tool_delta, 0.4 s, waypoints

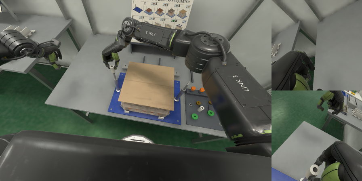R -129 433 403, -3 97 -22, -98 0 17, 10, tips 15 29 124, 15 62 125, 7 45 63, -10 43 56, -22 42 51. L -398 418 412, 0 100 0, 24 0 -97, 28, tips 16 -17 106, 16 -76 107, 6 -44 75, -10 -40 67, -21 -39 60. Base. Camera 1411, 0 86 51, 100 0 0

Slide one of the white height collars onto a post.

R496498515499500500490t501510497i501491497m500500500r500500500l500500500 L500500500500500500499t500500500i500500500m500500500r500500500l500500500 B500500500
